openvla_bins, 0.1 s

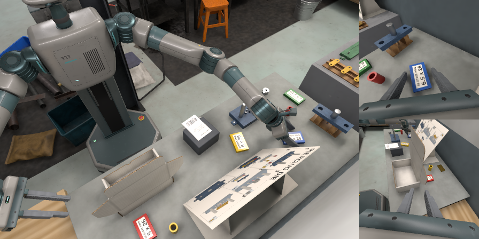R -350 264 682, 70 32 64, 15 81 -57, 36. L 503 76 992, 72 44 54, -8 82 -56, 82. Base. Camera 905, -5 -57 -82

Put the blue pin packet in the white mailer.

128 128 128 128 128 128 71 128 128 128 128 128 128 94 128 128 128
